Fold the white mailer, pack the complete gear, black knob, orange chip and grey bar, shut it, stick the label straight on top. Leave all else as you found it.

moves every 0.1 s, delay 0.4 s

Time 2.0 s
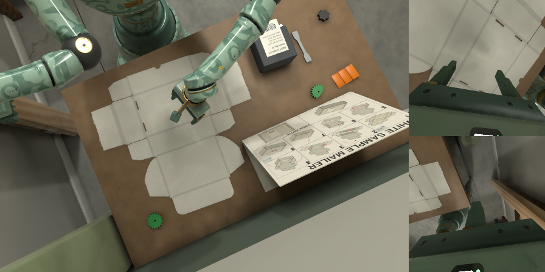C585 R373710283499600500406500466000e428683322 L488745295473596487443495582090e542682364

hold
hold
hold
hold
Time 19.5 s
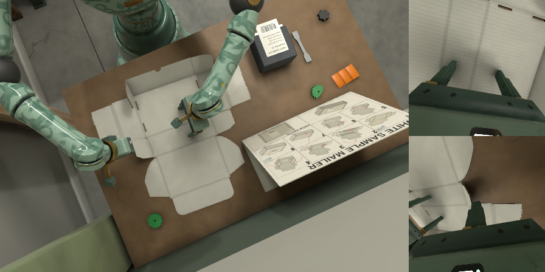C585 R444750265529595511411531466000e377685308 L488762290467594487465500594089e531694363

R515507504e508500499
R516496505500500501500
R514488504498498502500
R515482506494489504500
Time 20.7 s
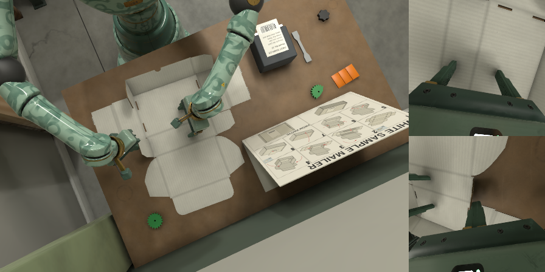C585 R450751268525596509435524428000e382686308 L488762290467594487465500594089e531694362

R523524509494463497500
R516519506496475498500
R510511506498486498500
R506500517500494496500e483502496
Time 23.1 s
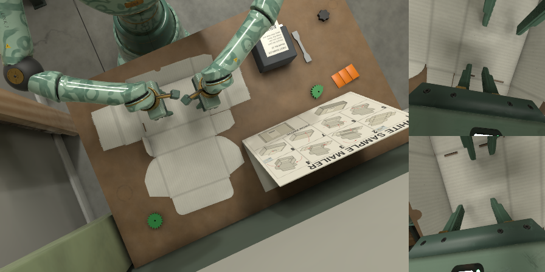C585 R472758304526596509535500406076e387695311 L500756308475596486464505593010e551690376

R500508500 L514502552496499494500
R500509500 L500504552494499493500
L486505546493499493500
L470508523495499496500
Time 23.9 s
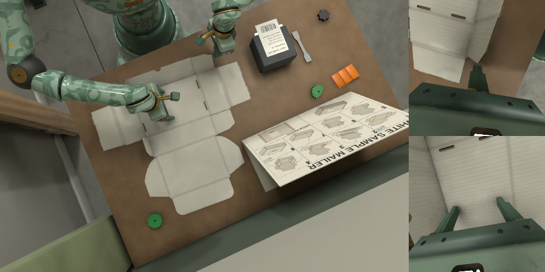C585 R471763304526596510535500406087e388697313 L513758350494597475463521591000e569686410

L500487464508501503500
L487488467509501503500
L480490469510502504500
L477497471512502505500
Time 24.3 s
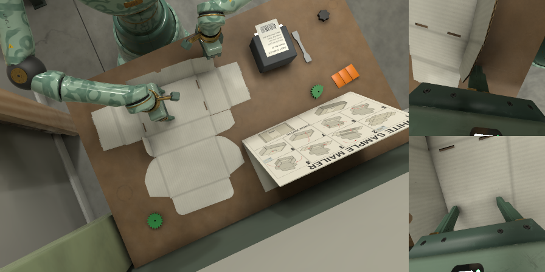C585 R471763304526596510535500406087e388697313 L506759342495597476463521591000e565690400

L475503475512502505500
L472508487512502504500
L472512500511501504500
L475514507508501503500
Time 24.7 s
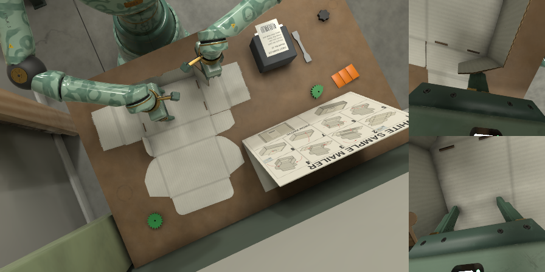C585 R471763304526596510535500406087e388697313 L503754328490599489464507593000e559688385

L479513508505501502500
L485510506
L493505502
L502498496498499500500
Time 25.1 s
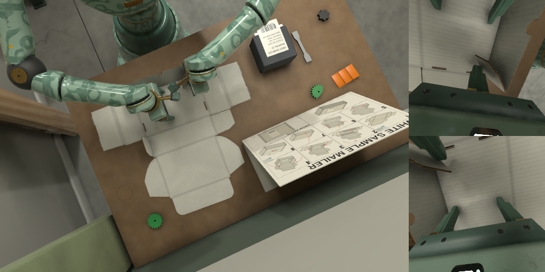C585 R471763304526596510535500406087e388697313 L491757323483598507467488594000e548690372

L512491488496499500500
L521483479495499499500
L525480474495496497500
L524490474497480495500
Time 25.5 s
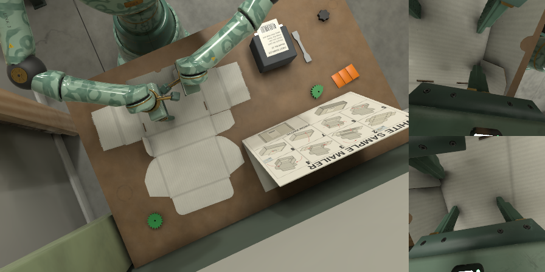C585 R471763304525596510535500406087e388697313 L485761325482598511468483593000e544692370

L523504476499462493500
L526510478501453492500
L531507478501453492500
L540504479501452491500
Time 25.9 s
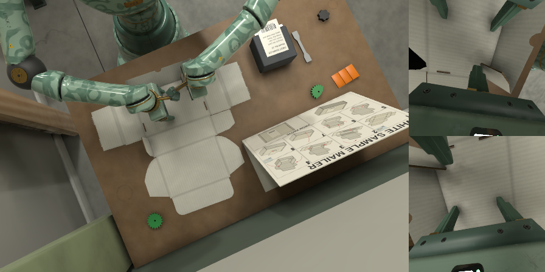C585 R471763304526596510535500406087e388697313 L492755318484599505465490593000e547688370

L548502480502452491500
L553501480502453491500
L552501481502454491500e491490490
L541506485501463493500
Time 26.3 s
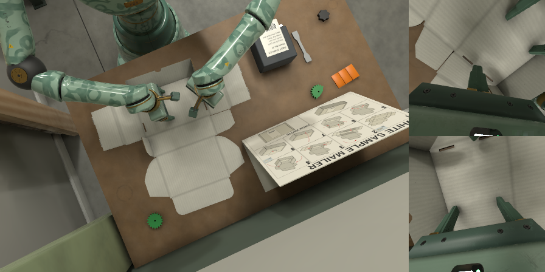C585 R471763304526596510535500406087e388697313 L504757308494600498417496555000e546686369

L527513489500475495500
L513517494500487497500
L503516497
L499510499
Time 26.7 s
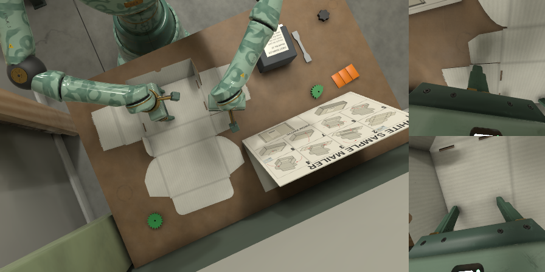C585 R471763304526596510535500406087e388697313 L525757300507600502401507489000e544682365

hold
hold
L493503496
L488502494
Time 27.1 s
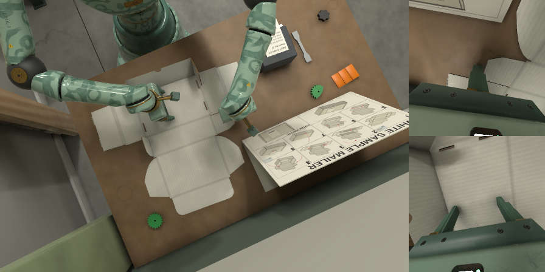C585 R471763304526596510535500406087e388697313 L532763297511599504407512465000e538684362

L488501494
L493500497
L494498498
L494496498
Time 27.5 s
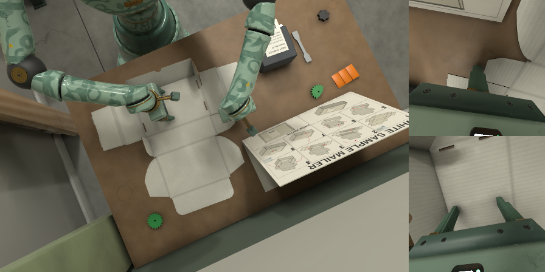C585 R471763304526596510535500406087e388697313 L532763297512599504407512465000e538684362

L494493498
L494491498499501504500
L492490497498501507500
L490488497497501510500
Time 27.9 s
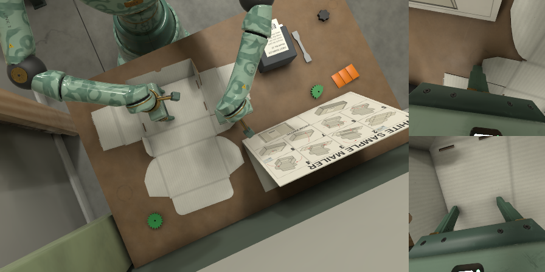C585 R471763304525596510535500406087e388697313 L530763296513599504407513465000e536684361

L488486496496500513500
L487485496495500516500
L483485495494501518500
L482487494493501519500
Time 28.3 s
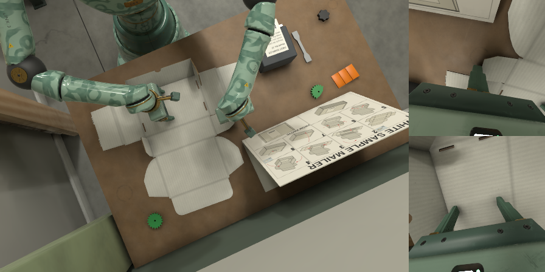C585 R471763304525596510535500406087e388697313 L529759296509600503407510465000e539683362

L491491497493501519500
L504498502494501517500
L518510507495500515500
R500509501 L525520508496500512500
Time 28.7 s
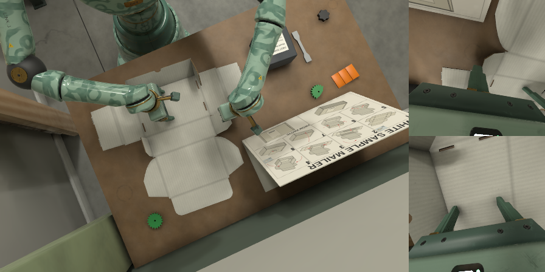C585 R471763303525596510535500406087e388697313 L526752295490599496407489465000e545682366

L520526506497500507500
L508525502
L494516497
L485506494
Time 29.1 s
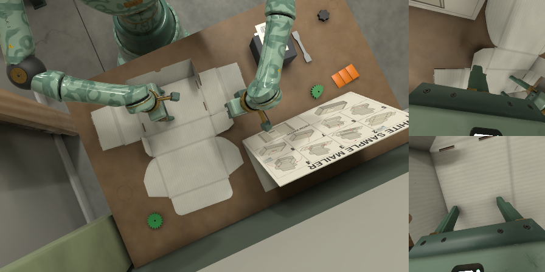C585 R471763303526596510535500406087e388697313 L527751295466593488413464468000e550686373

L485496494501500499500
L486488495501502497500e501490495
L485481496498511493500e503486495
L480481497495521490500e500487493
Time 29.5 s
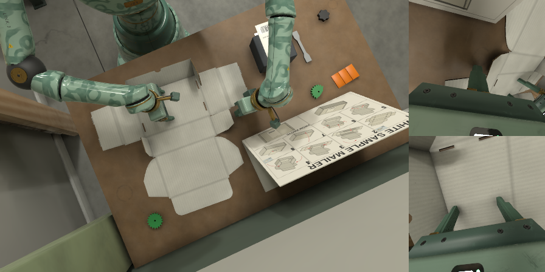C585 R471763303526596510535500406087e388697313 L531761297460590485415457469000e549691375

L477483494493531487500
L476487490493538485500
L474493485493543485500
L472498482493545487500
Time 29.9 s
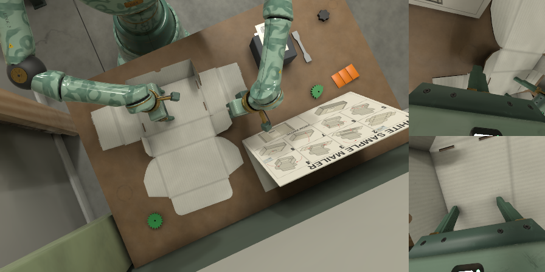C585 R471763303525596510535500406087e388697313 L525756295464592487411462475000e549688372

L472507483493546491500
L472515486492546495500
L474521490493542498500
L477523494494536498500
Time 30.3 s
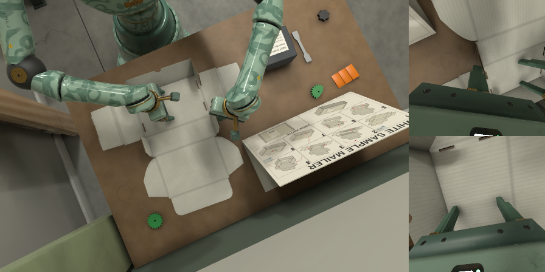C585 R471763303526596510535500406087e388697313 L515751291479597492406482528000e542684365

L483518496495525499500
L490512497497515499500
L497506498
L499503499
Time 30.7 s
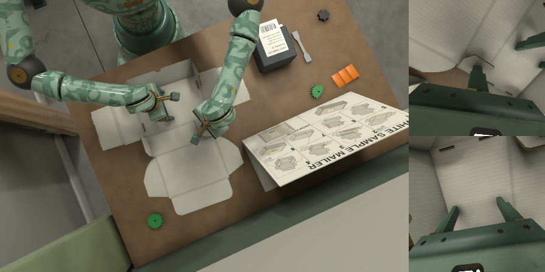C585 R471763303526596510535500406087e388697313 L503756285484599494442495582000e528688358

L499503499500500501500
hold
hold
L504497500501500499540
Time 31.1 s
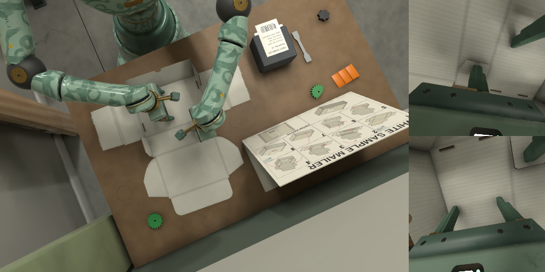C585 R471763303525596510535500406087e388697313 L498760284484599494465500594000e522690356

L509491501501500497540e508491499
L520489504502500494540
L528492509503499492540
L528495511503499492532
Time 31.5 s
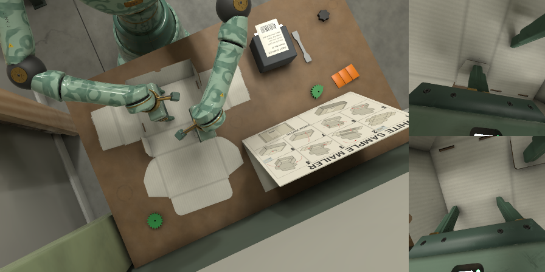C585 R471763303525596510535500406087e388697313 L498760284484599494466500594000e522690356

L524497512503500492500
L513499512
L502499511502500498500
L497495509
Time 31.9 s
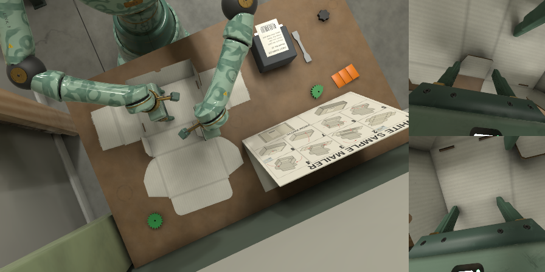C585 R471763303526596510535500406087e388697313 L505757286492600497466500594080e527687357

L496489509503500501500
L495483513505500502500
L493479517507500503500
L491478522508501503500
